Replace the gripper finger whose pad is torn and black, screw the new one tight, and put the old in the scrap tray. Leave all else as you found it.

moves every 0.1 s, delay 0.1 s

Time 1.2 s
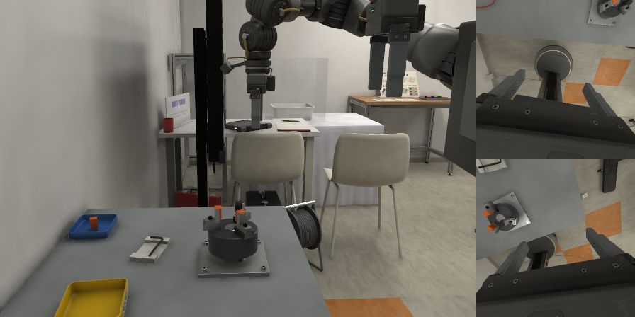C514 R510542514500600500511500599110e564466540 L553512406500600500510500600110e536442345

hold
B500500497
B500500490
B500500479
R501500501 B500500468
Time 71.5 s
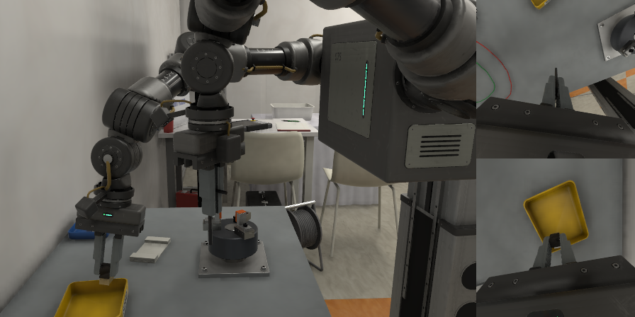C514 R437596418486598488401486501017e475502476 L488557397500600500559500580004e505467342

hold
hold
R498508499
R496516499e503518495
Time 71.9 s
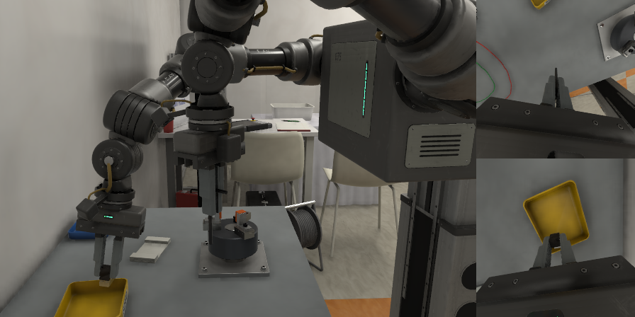C514 R437596418486598488401486501017e475502476 L488557397500600500559500581004e505467342

R497520498e504524495
R497517498e504521495
R498512499
R499508499500499501515
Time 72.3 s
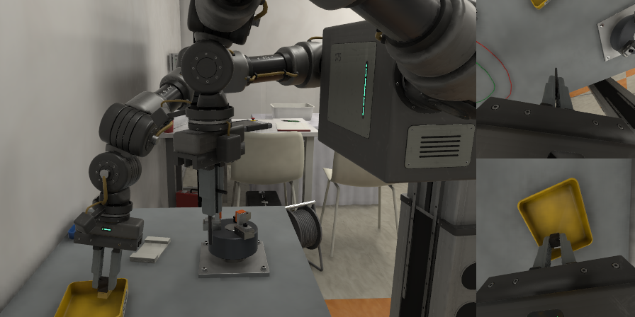C514 R436602417486598488401486501017e477510474 L488557397500600500559500580004e505467342

hold
hold
hold
hold
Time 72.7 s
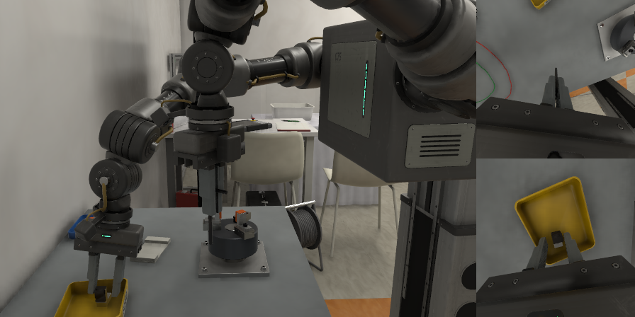C514 R436605417486598487401485500032e477511473 L488557397500600500559500581004e505467342

hold
R501494501
R502487502
R503479503
R502477507
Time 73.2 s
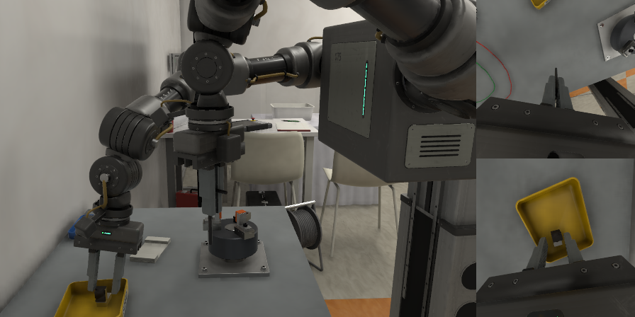C514 R436602417485598487401485500032e477510474 L488557397500600500559500580004e505467342

R494482523501498500500
R486492540502495499500
R479499556503493499500
R477500561503492499500e484489545
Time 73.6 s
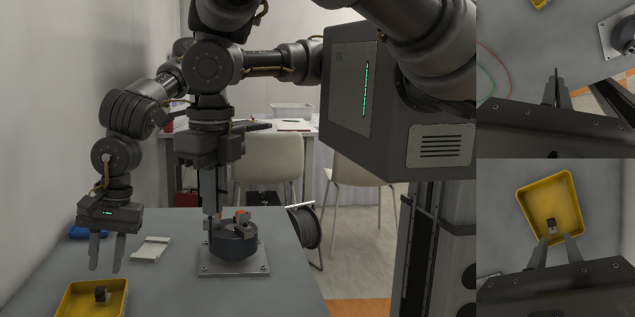C514 R434596425486598488401485497032e472503483 L488557397500600500559500581004e505467342

R476499564503492499500e487489545
R477499563503492499500e490489542
R477500563503492499500
R477500563504492499500
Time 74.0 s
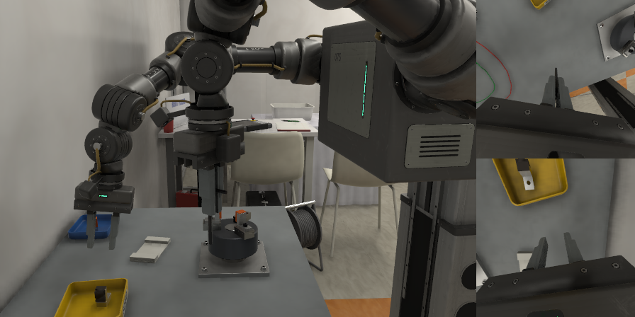C514 R425596448488599491402487486032e467500500 L488557397500600500559500580004e505467342

R476500563503492499500
R476499562503491499500e497503534
R476499563503492499500e497506534
R477499562503492499500e498508530
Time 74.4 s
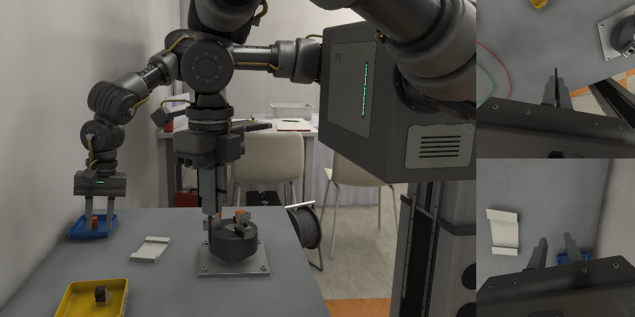C514 R416596473490599493404489475032e465498514 L488557397500600500559500580004e505467342

R479500560503492499500e500511525
R480501552503493499500e499509515
R483505533502496500500e500511502
R486509514e499515490
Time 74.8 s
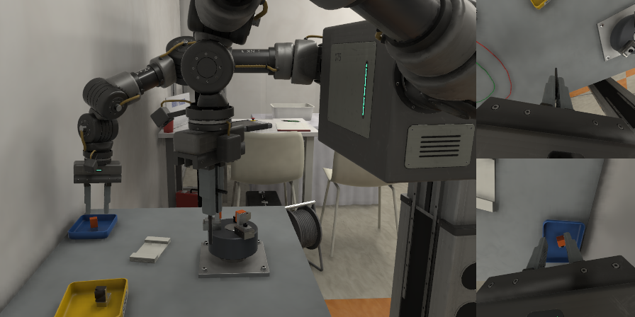C514 R407596495492600496407491464032e464502524 L488557397500600500559500580004e505467342

R492508500
hold
hold
R500499501500500500500
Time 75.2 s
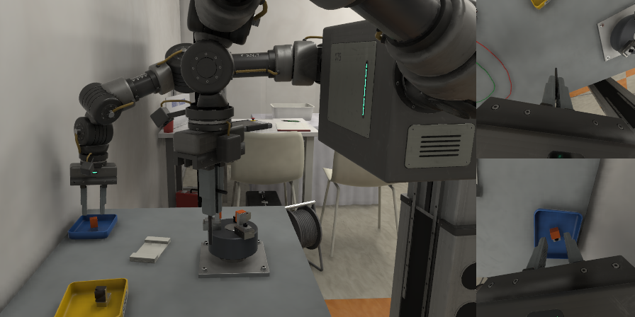C514 R403599499492600497408491463032e464506521 L488557397500600500559500581004e505467342

hold
hold
R500500499
hold
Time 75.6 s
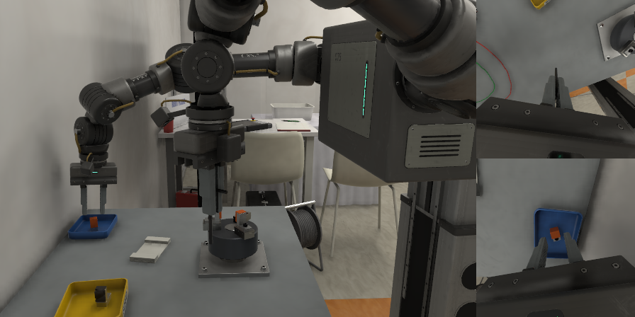C514 R403598499492600497408491463032e464506521 L488557397500600500559500580004e505467342

R500501500
R500507500500499500500
R500513500
R499516499500499500500
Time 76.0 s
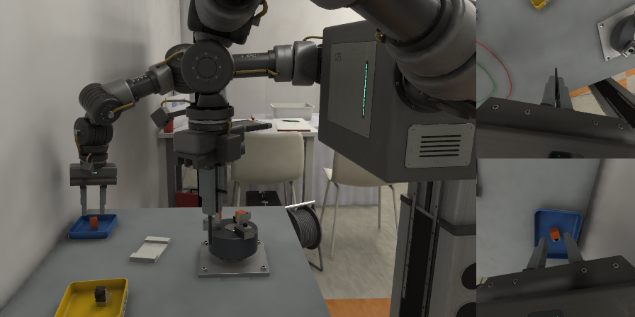C514 R403599499492600497408491463032e464507520 L488557397500600500559500580004e505467342

R499514499500499500500
R499510499
R500506500
hold
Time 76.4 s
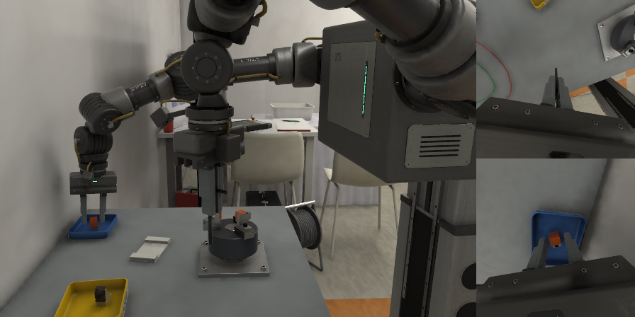C514 R403605499492600497408492461032e465511518 L488557397500600500559500580004e505467342

R500501500
hold
R500500500500500500468
hold
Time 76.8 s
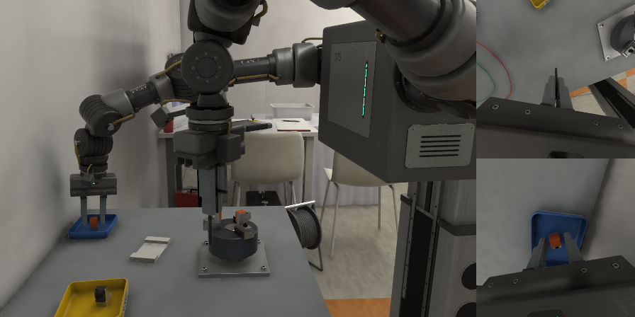C514 R403605499492600497408492461032e465512517 L488557397500600500559500580004e505467342

hold
hold
hold
hold
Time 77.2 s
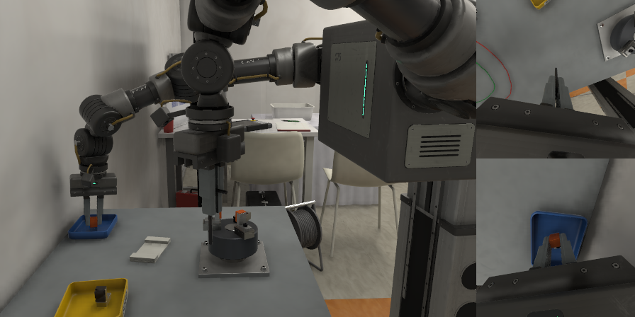C514 R403605499492600497408492461017e465512517 L488557397500600500559500580004e505467342

R501492500
R501484501
R502470502
R507463500500501500500
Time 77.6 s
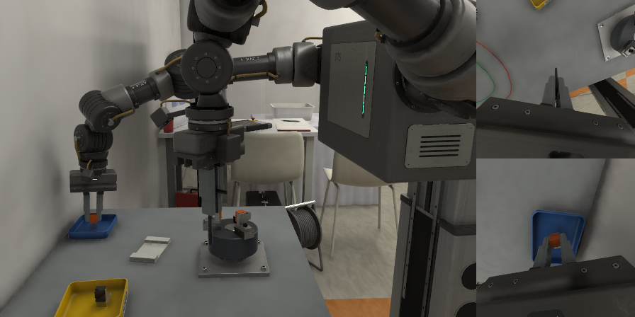C514 R403602499492600497408491461017e465510519 L488557397500600500559500580004e505467342

R523465494500506499500
R542475487499510498500
R555480483499514498500e506478539
R561480481499516498500e506482532
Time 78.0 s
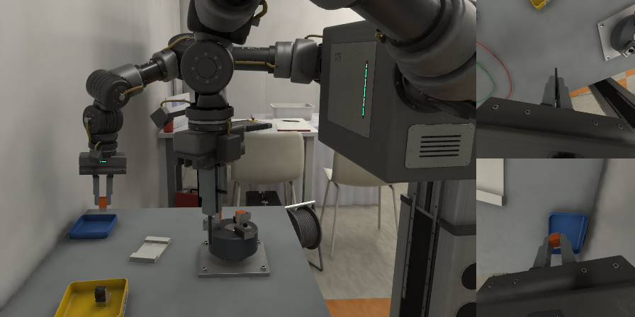C514 R413590496492600497405492470017e465499530 L488557397500600500559500581004e505467342

R564480479500517497500e505486522
R564479478500517497500e504483512
R565481479500517497500e504479505
R565481479499517497500e504474497
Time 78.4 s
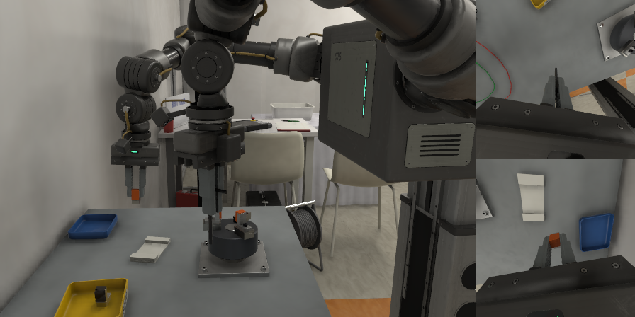C514 R437582488493600498401493492017e467492540 L488557397501600500559500581004e505467342

R565480480499517497500e504472492
R565480480500517496500e503475487
R565481480500517496500e502480482
R565483478500518497500e502477475
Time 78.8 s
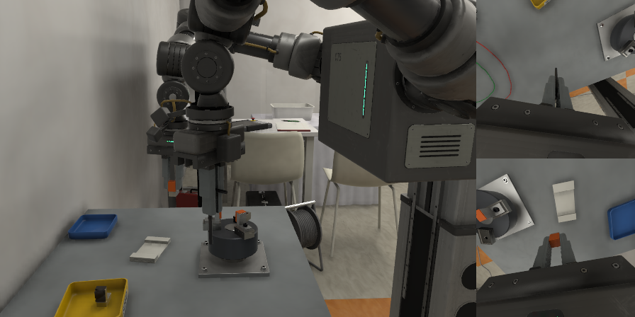C514 R462574480496600498401496514017e469482538 L488557397500600500559500580004e505467342

R566487478500518497500e503477465
R566492479501517497500e502481459
R564496480501516497500
R557502482501514497500
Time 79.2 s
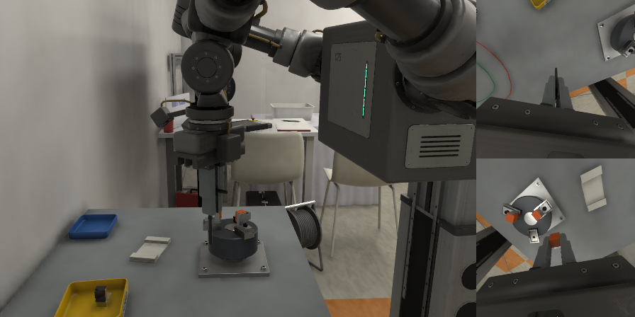C514 R487569473498600499407498536017e470474526 L488557397500600500559500580004e505467342

R537517488500510498500
R516531495
R503533499500501499500
R500524501
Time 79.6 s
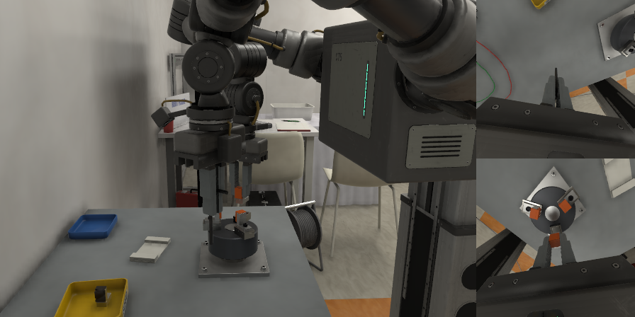C514 R499577469500600500411500546017e468478513 L488557397500600500559500580004e505467342

R501512500
hold
hold
hold
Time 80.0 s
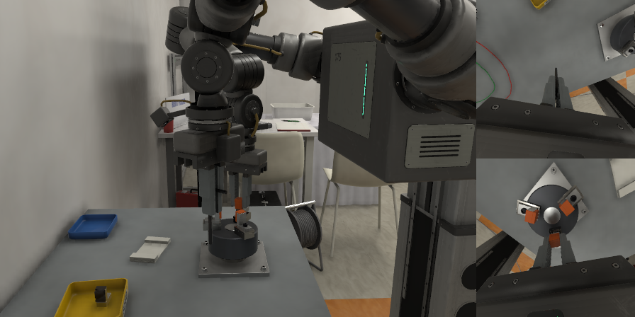C514 R499581469500600500411500546017e467484512 L488557397500600500559500580004e505467342

hold
R499502501
R499504501
R499505500
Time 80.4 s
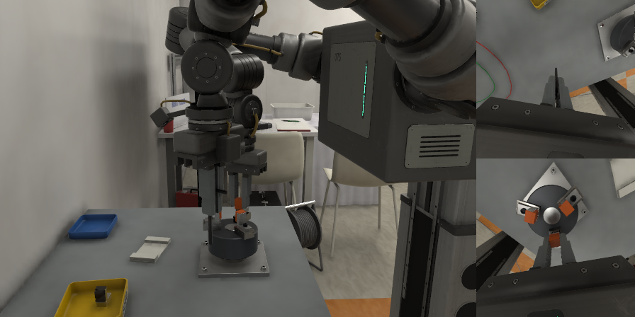C514 R499582469500600500411500546017e467484512 L488557397500600500559500580004e505467342

R500505500
R500505500
R500505500
hold
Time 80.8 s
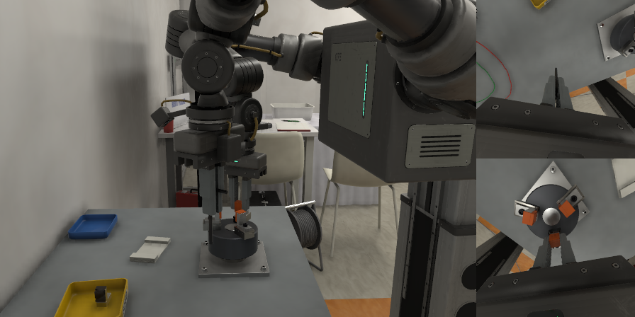C514 R499584469500600500411500546017e467486512 L488557397500600500559500581004e505467342

R500502500
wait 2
R500502500499500500515
R500500500
R500495500
R500487500
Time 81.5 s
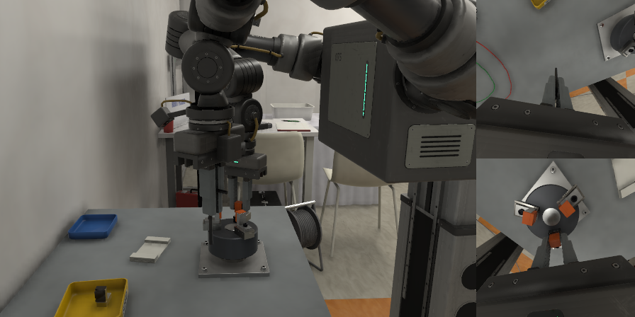C514 R499584469500600499411500546028e466486512 L488557397500600500559500580004e505467342

R500474500
R500467502500498500494e508467509
R494473508500483500500e507473517
R489486516501467500500
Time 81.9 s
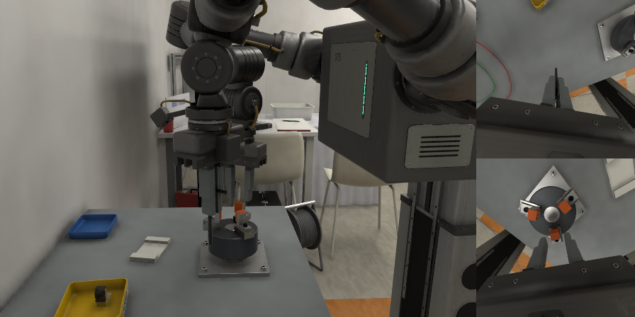C514 R499575469500600499411500546032e468479514 L488557397500600500559500580004e505467342

R484495522501455499500
R481496525500449500500 L500500503
R481496526500447500500 L503501516
R482495526500446500500e505500535 L507501533500501500500
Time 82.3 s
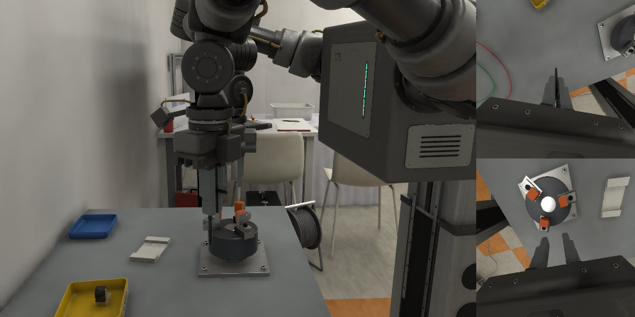C514 R493571476500600499400500495026e469476526 L488557397500600500559500581004e505467342

R482496525500447500500e506498533 L510501552500502500500
R481496526500447501500 L511501564500502500500
R482496526500447501500 L512502570500502500500
R482496526500446500500 L513503571500502500500e481497570
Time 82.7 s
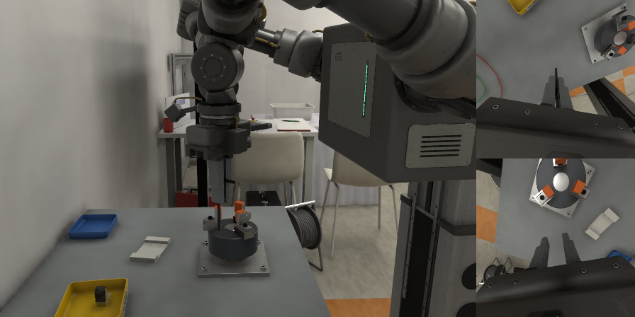C514 R486570486500600499428500431026e471476540 L491557414500600500561500579004e497465358

R482496525501447500500 L514503570501502500500e487498571
R482495524500447501500 L514502570501502501500
R482495525500446501500e511498527 L514502571501503501500
R481496525500446500500e512495525 L514502570
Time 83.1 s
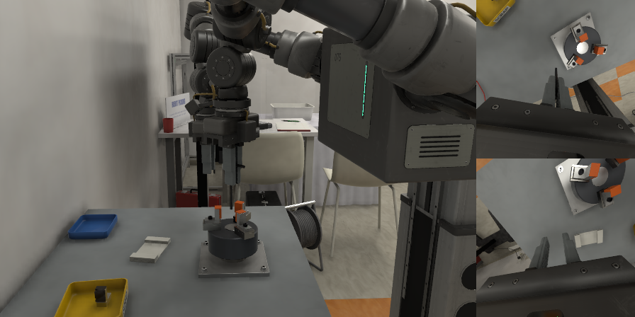C514 R479568495500600500491500400026e474476552 L496558441500600500563500578004e491465385

R481496525500446500500e514488520 L513502567501502500500
R481495525500447500500e514489520 L511503559501502500500
R482494525500446501500e513494519 L507507537
R482495524500446501500e512497520 L503512515
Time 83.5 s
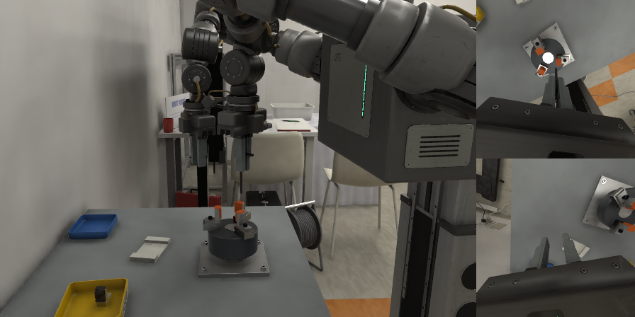C514 R471567505501600500558499419026e479473561 L501559467500600500565500576004e492467411

R482496524500446500500 L500513502
R481496523501448500500 L499511498
R484496521501454500500
R488497517500464501500
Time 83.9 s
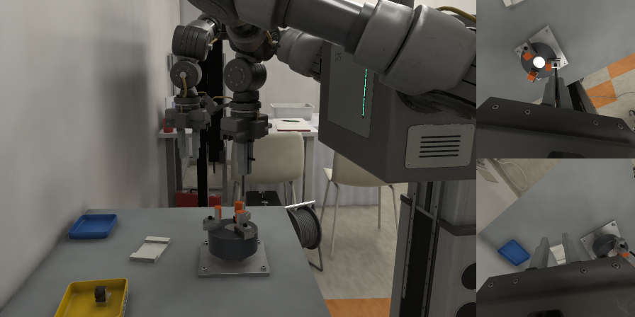C514 R464565515501600500597499476026e484473568 L501564471500600501565500576004e492470416

R493498510500478500500
L500500500
hold
hold
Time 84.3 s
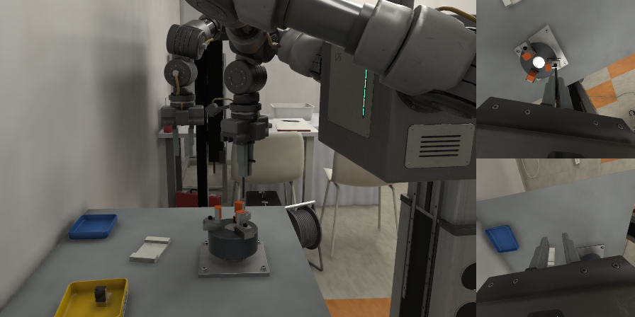C514 R461564520500600500599500510026e485473571 L502564472500600500566500576004e492470415

hold
L501505500
L501511500
L500513500
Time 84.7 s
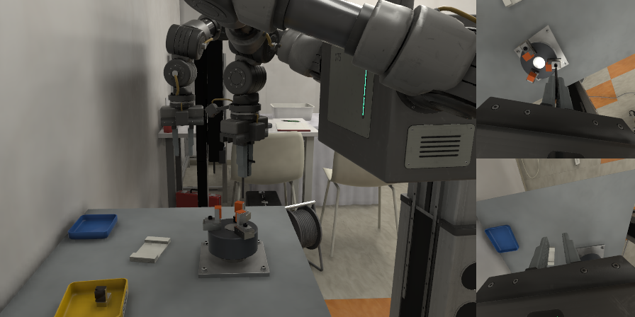C514 R461564519500600500599500510026e485473571 L501565471500600501565500576004e491471416

L499511499
L500509499
L501508500
L501505500
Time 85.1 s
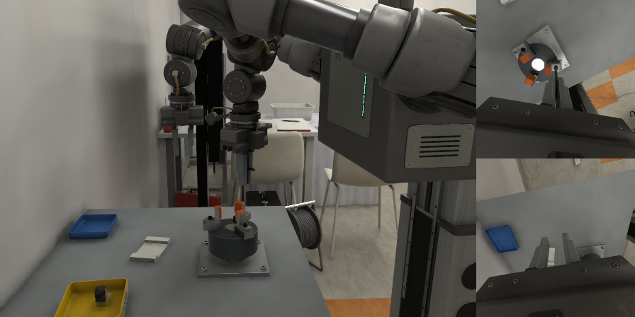C514 R461564519500600500599500510026e485473571 L501569471500600501565500576004e490474416

hold
hold
L499501499500525500500
L499501499500550500500e504490502
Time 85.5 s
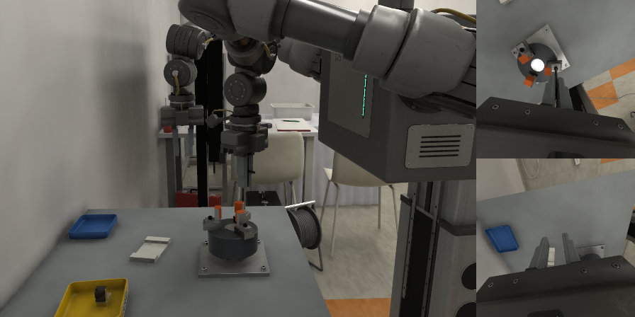C514 R461564519500600500599500510026e485473571 L501570471499600500565500576004e490475417

L498501499500566500500
L498501499500568500500
L498501500500567500500e507487505
L498501501500567500500
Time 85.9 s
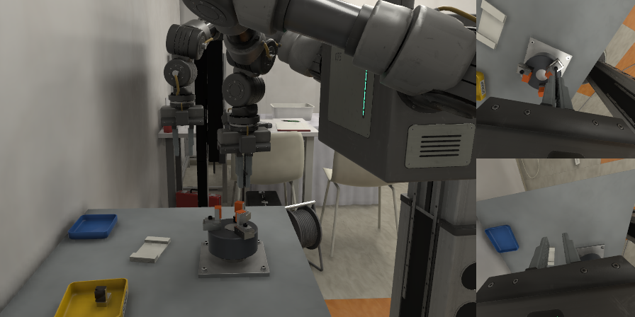C514 R461564519500600500599500510026e485473571 L501571471500600501599500511004e492471417

L498501501500568500500
L498501502500567500500
L499501502500567500500e509487509
L499501502500568500500e506492507
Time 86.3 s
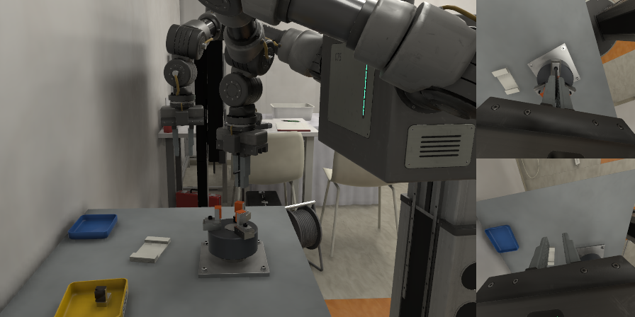C514 R461564519500600500599500510026e485473571 L500571471501600500571500430004e494467419

L500501502500568501500e503497505
L500501502500567500500e498505501
L501501502500567500500e499504501
L501501502500567499500e497506499
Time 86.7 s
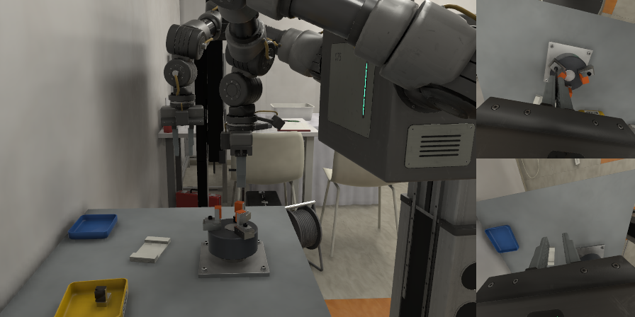C514 R461564519500600500599500510026e485473571 L499571472500600500489500401004e496465421

R500499500 L502501502500567500500
L502501501500567500500e498504500
L503501501500567500500
L503501500500567499500e496506498
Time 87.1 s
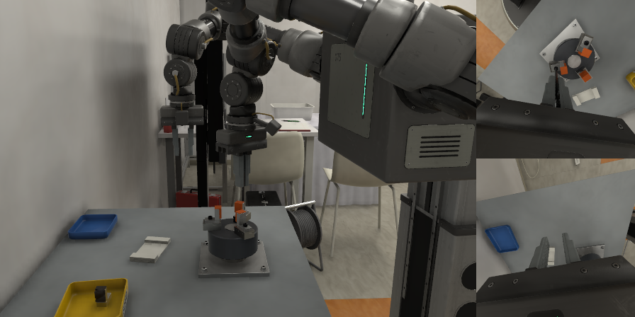C514 R461564519500600500599500510026e485473571 L500571473500600499415500447004e496465422

L503501500500567499500
L502501499500567499500e496506497
L502501499500567500500
L502501498500567500500e498502497
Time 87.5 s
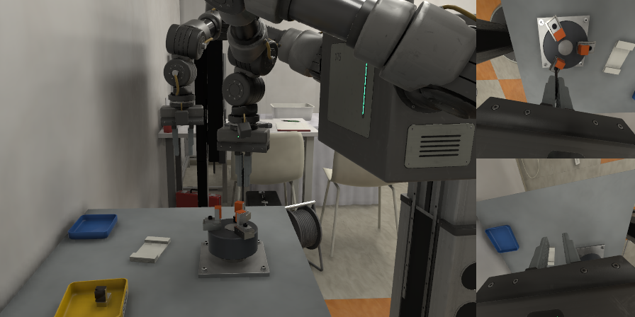C514 R461564519500600500599500510026e485473571 L501571473500600499405500532004e495466422

L502501498500567500500e499501498
L501501498500562500500
L501498498500542499500
L500495499500515499500
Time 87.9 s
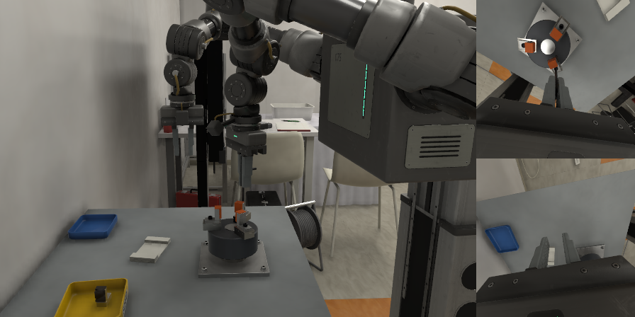C514 R461564519500600500599500510026e485473571 L502571472499600500465500594004e495466421

L500494501500479500500
L500496502500452500500
L499499502500437500500
L498500501500433500500
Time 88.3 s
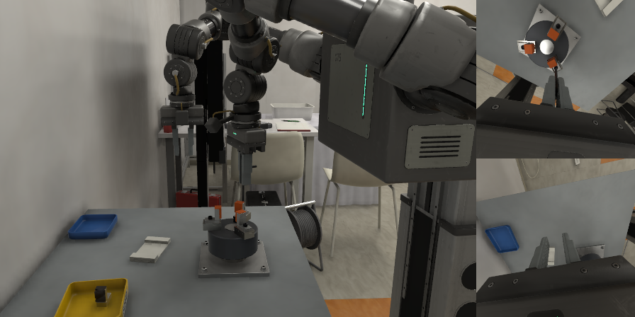C514 R461564519500600500599500510026e485473571 L502569473500600500452500588004e495466420

L497500501500433500500
L498500501500433500500
L498500500500433500500e495511498
L498500499500433500500
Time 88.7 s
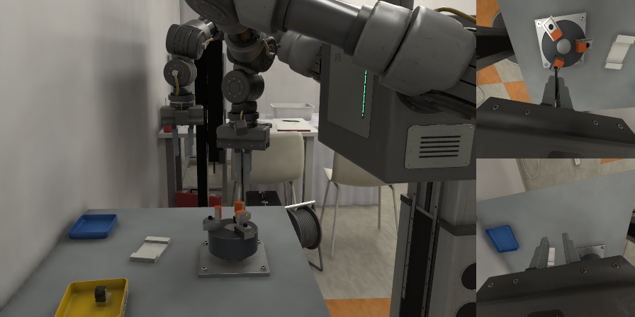C514 R461564519500600500599500510026e485473571 L500569473500600500402500518004e492472419

L498500499499432500500e496507497
L498500499499433500500
L498500498500433500500e497508497
L499500498500433500500
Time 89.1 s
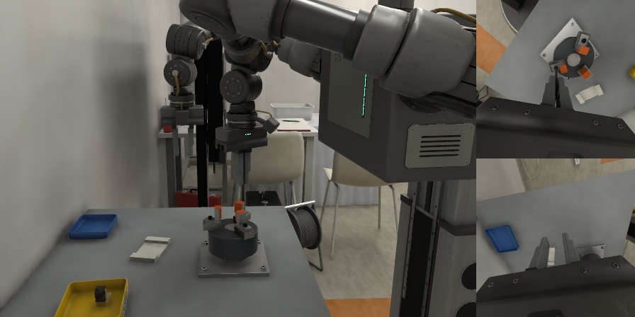C514 R461564519500600500599500510026e485473571 L500569473501600500424500435004e490475418

L499500497500433500500e498502496
L500500497500433500500e499500497
L501500497500433500500
L502500498500434500500e500499498
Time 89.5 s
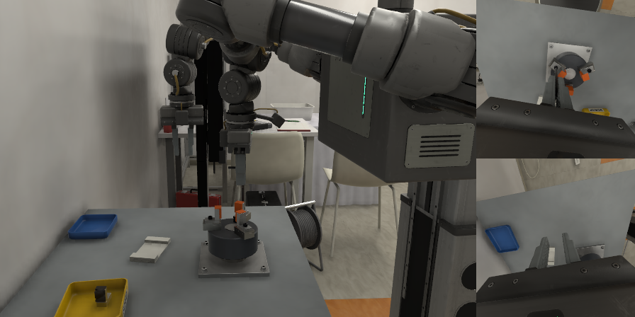C514 R461564519500600500599500510026e485473571 L499569472501600500504500400004e489477416

L502499498499433500500
L502499498499433500500e500500500
L503500499500433499500e500498499
L502500499500433500500
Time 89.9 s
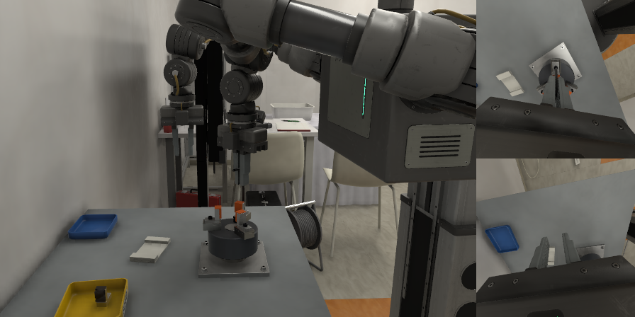C514 R461564519500600500599500510026e485473571 L500569471500600500580500440004e489478415

L502500499500432500500e500500500
L503500500500433500500e501498501
L502500501500433500500e501498501
L502500501500438500500
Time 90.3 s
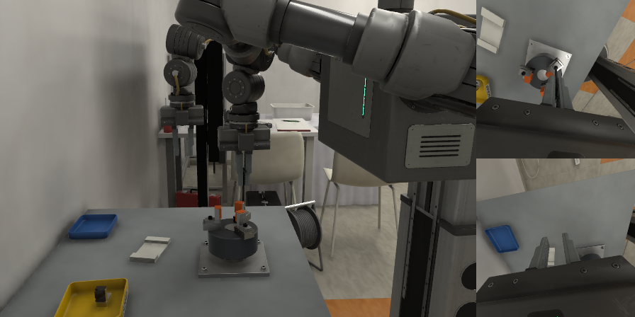C514 R461564519500600500599500510026e485473571 L501569471500600500597500526004e489477415

L502503501500458500500
L501506500500481500500
hold
hold
